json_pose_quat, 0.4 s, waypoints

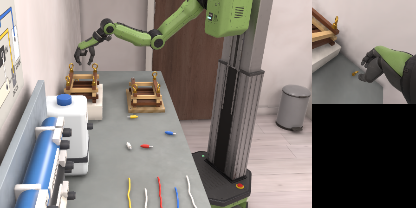R 701 -295 135, 9 -6 -99, 95 -28 10, 30, tips 15 24 124, 24 69 125, 6 69 126, -10 40 66. Base. Camera 1332 1433 784, -48 -76 -43, -86 51 5
{"arm": {"position": [0.701, -0.295, 0.135], "rotation": [0.052, 0.800, 0.597, 0.018], "gripper": 0.030, "thumb": [0.015, 0.024, 0.124], "index": [0.024, 0.069, 0.125], "middle": [0.006, 0.069, 0.126], "ring": [-0.010, 0.040, 0.066]}, "base": [0.000, 0.000, 0.000]}

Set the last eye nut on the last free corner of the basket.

{"arm": {"position": [0.734, -0.321, 0.071], "rotation": [0.047, 0.807, 0.588, 0.023]}}
